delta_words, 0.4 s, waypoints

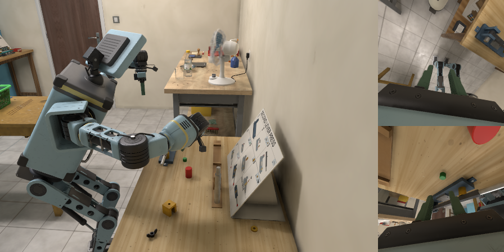R -20 641 1131, -26 80 53, -73 20 -65, 39. L -276 522 1563, 3 98 -19, 17 -19 -97, 39. Base. Camera 732, 0 43 90, 100 1 0

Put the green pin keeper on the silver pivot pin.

R right 7 down 55 near 12 cw 1 tipleft 15 L right 0 cw 1 B500500500
